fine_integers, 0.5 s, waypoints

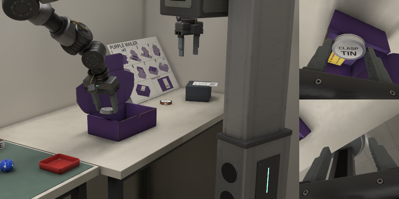R 380 -170 270, 0 0 -100, 0 -100 0, 64. L 328 248 120, 17 -31 -94, 88 48 0, 55. Base. Camera -969 1044 540, 77 -58 -25, -60 -80 0
38019,-16954,27034,31409,33,19,6412,32821,24849,11956,14399,24236,-2656,5497,0,0,0

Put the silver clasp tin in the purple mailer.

38046,-16973,27018,31417,33,11,6412,34698,17956,11533,16706,22591,-3312,5185,8,0,-1
